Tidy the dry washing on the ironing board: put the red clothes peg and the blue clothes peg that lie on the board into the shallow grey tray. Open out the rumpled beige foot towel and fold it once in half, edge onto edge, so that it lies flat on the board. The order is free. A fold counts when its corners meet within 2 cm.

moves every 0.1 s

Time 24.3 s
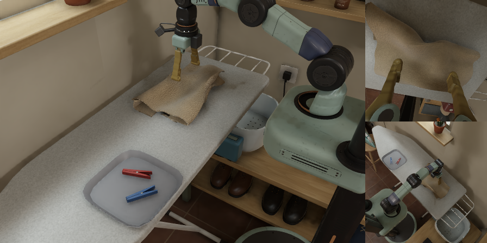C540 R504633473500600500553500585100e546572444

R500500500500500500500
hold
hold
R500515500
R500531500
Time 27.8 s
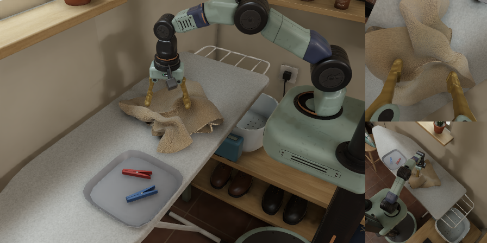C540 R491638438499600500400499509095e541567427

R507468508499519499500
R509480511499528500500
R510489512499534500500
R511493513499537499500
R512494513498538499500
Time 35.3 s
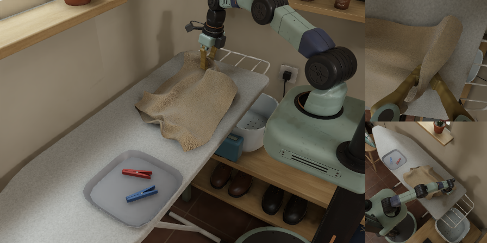C540 R522645503487599505560504580007e558577459

R511506539513492505500
R511508537513494505500
R509509529510496503500
R507510521507499502500
R503509513
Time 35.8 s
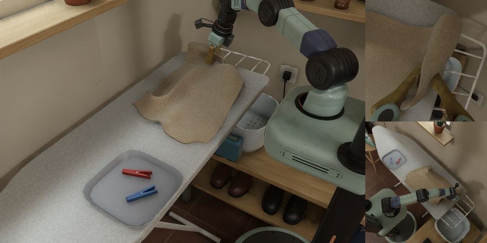C540 R526647517478596519552494585008e562580463

R501508508
R500508506502500499500
hold
hold
R500504505501500498540
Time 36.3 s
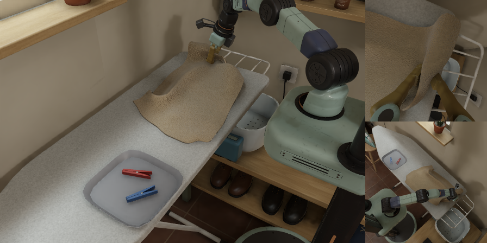C540 R527647518477595522552493585009e563579463

R500500505501500499540
R499500504501500499540
R499501502500501499540
R499501500500501500540
R499500499500500500535
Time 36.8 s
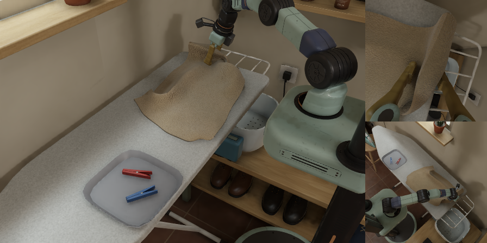C540 R527647520478595522552492585049e563579463

hold
hold
hold
hold
R502477498500500500535
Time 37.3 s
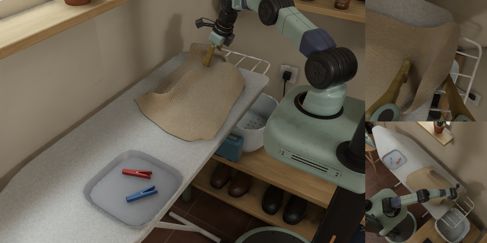C540 R527647520478595522552492585065e562579462

R503454494
R503446489500502500500
R500452485498506500500
R493464475495513501500
R486478464493520502500
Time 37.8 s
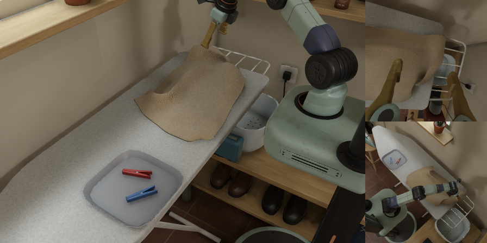C540 R527625514479595522557494582100e564565456

R480489454491526502500
R477495448490530502500
R476498446489532502500
R476501447489532501500
R476503447490532501500
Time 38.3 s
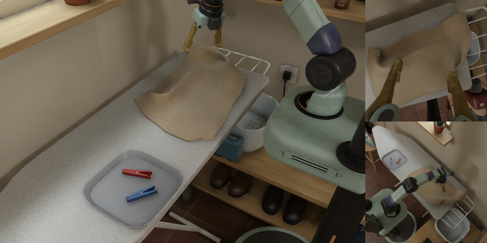C540 R516621490485598516590506544100e559556443

R476504447491532500500
R475506446491533500500
R476508446491533500500
R476510447492532499500
R476511448493532499500
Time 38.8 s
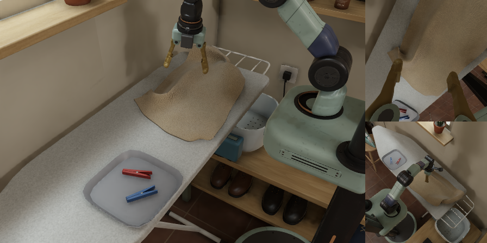C540 R503624459494600508598508480100e551557433

R478512452494530498500
R480511456494527498500
R483510464495522499500
R487508471496518499500
R492505480497512499500
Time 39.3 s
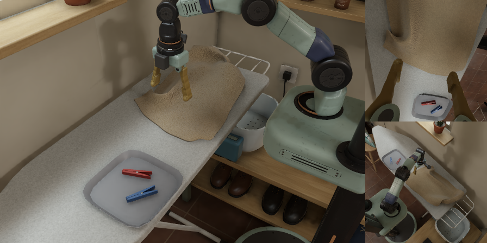C540 R493630438499600502579501439100e543564426

R495503488498507500500
hold
R499500499
R500500500500501500500
hold
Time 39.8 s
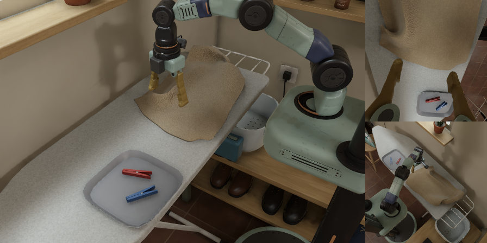C540 R492630435500600500575500434100e541565425

hold
R496517502500502500500
R492535505500504500500
R491542506500504500500
R491539505500504500500
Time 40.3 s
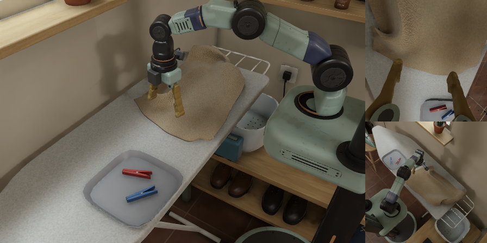C540 R489642436500600500572500430100e538572426

R495532503
R497524499499500501500
R492512491497495504500
R486504482495491506500
R481503476492489507500
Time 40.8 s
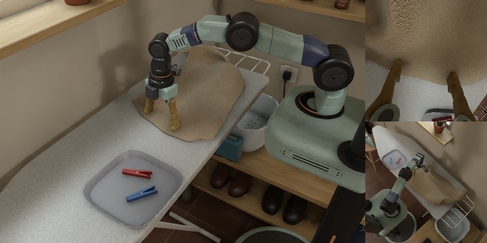C540 R486652435497600498573500432100e535579426

R479502474489488508500
R479502473485488511500
R481501474482488512500
R485501479484490510500
R488501484488493508500
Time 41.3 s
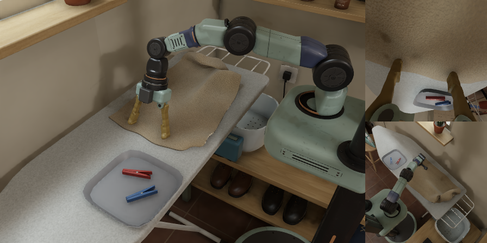C540 R478651423484595473586500448100e535582428

R493502491493497504500
R496502495
hold
hold
hold
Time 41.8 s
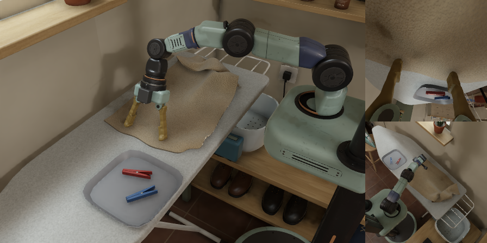C540 R476651420480592465588500452100e535583429

R502481500499499500490
R505461503500498501490
R512457510502496501486
R519464519504492502500
R524475530506486503500
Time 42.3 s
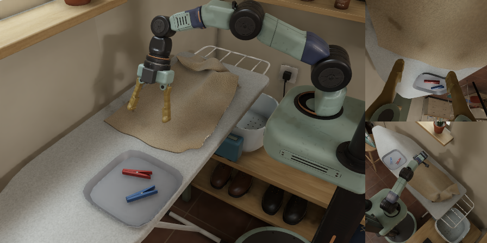C540 R479637423480592466589502455093e539571430

R529485538508481504500
R531491542510478504500
R533492543510477504500
R533492543510477504500
R533492544510478503500
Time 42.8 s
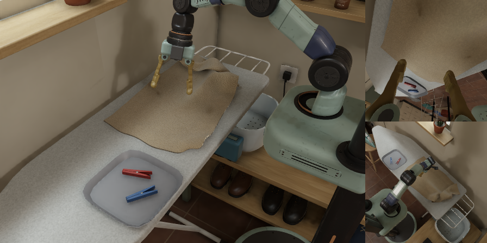C540 R495629446483595474599516495086e549562437

R533492544510477502500
R533493544510477502500
R533493543510477502500
R533492543510477501500
R533492544510477500500
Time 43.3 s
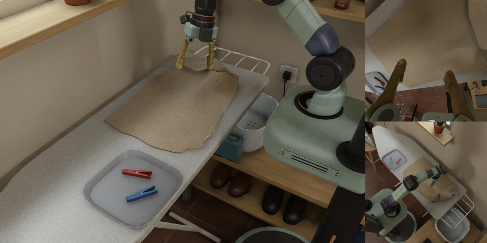C540 R512625468486598485591518537086e557558443

R533492544510477500500
R532492544509476500500
R532492543509477499500
R530493539508479498500
R526494535508481498500
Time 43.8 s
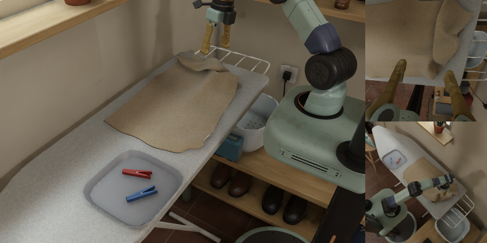C540 R528621490490599495568511572086e562561451

R521495529506485499500
R517496522505488499500
R511497515504492499500
R507498510502495499500
hold
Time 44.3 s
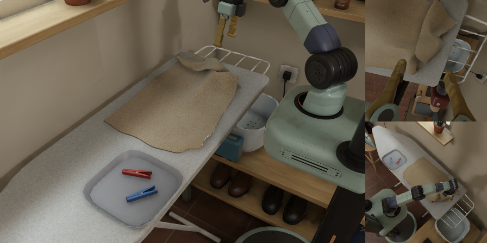C540 R536619501492600500553504585086e565565456

hold
R500500500501500500500
hold
hold
R499503501499514499474
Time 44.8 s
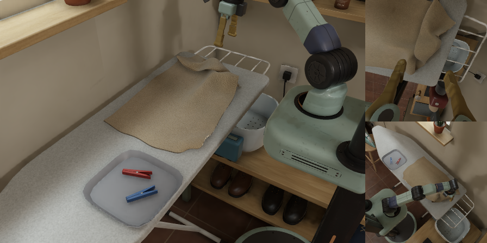C540 R536619501492600501552504585086e565565456

R499507501499528498500
R499509501499535498500
R498508500499535498500
R498509500499535499500
R499509501499535499500
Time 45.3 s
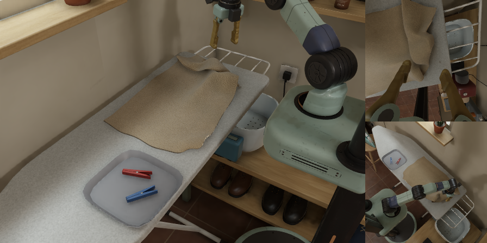C540 R535624502496600502591503542060e563567456

R499508501499535499500
R499508501500535498500
R499508501501534498500
R498508500501534499500
R499508500501535499500
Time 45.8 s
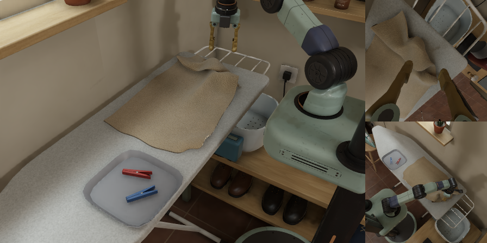C540 R534628502501600504598500480060e561569457

R499508501501534499500
R498508501501531500500
R498507501501528500500
R499505500501523499500
R500504500501517499500
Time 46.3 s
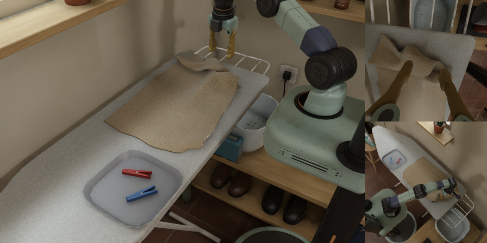C540 R534632502504600504576500435060e559572457

R500503500501512500500
R500501500501507500500
R500500500
R500500500500501500500
hold
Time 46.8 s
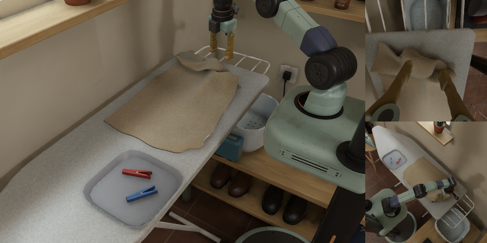C540 R534633502505600505565500424060e559572457

hold
R497516501499499501500
R494531501498498503500
R493536502498497503500
R495532502498497502500
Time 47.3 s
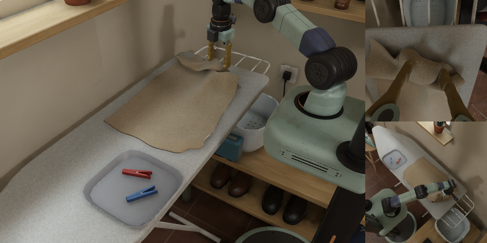C540 R532643503502600502566500425060e558577459

R497526501
R499520500500500501500
R499512500
hold
hold
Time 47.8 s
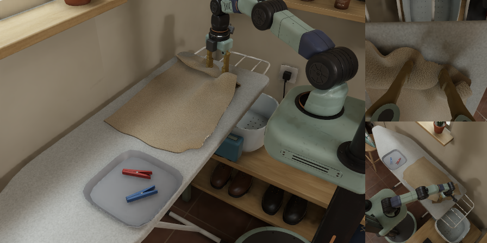C540 R531650503501600501567500426059e557582460

R505508507503496498540
R510508512505493495540
R515508517507491494540
R517508521507490495540
R518509524507490496540
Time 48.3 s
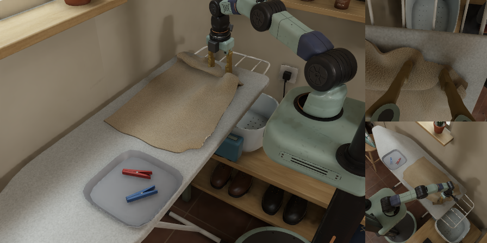C540 R534650505507599507574499433061e558582461

R518509524506491496500
R518507522505491497500
R516506520505490498500
R511506517504491499500
R507506514504494500500
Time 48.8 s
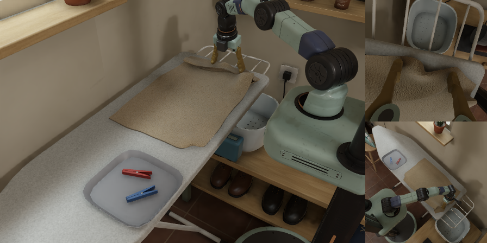C540 R542651513512598515583498445100e560582462

R504506512503496501500
hold
hold
hold
R502487506
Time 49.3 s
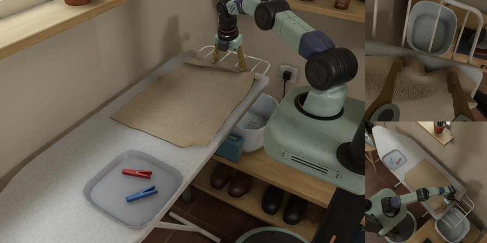C540 R543651514512598516584498446100e560582462

R501471502
R492470493500495502500
R480479481497492503500
R469491472495489503500
R463500468494488503500
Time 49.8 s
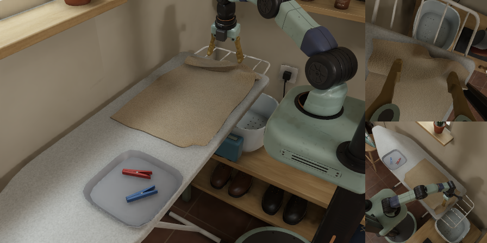C540 R536640507507599514589500455099e559572458

R461505467493488503500
R463507469492488504500
R473512476493491503500
R483518486495494502500
R495521499498497501500
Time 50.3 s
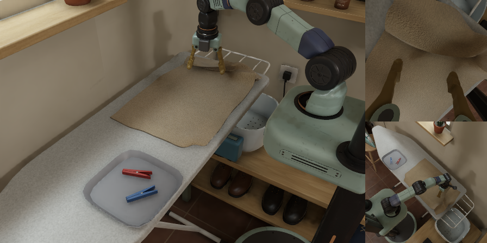C540 R520645494502600504596500472099e553576454

R504520509501499501500
R511512519505500499500
R516504525508500498500
R518499528510500498500
R518499528510500497500
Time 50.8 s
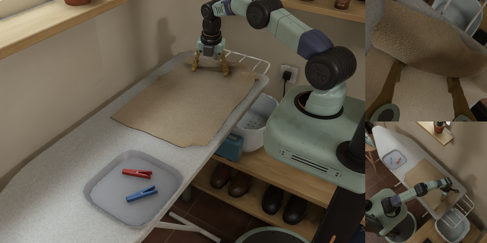C540 R526650503503599513596501473099e554579457

R517499528509500497500
R517499527509500497500
R516499526510500497500
R516499525510500497500
R516499525509500497500
